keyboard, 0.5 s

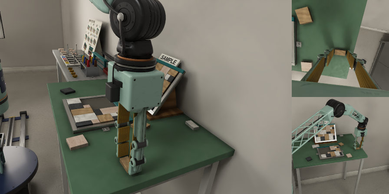R -16 348 426, 0 100 0, 51 0 -86, 60. Base. Camera 384, 3 38 92, 100 -8 0

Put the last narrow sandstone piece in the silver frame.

> f2 x14
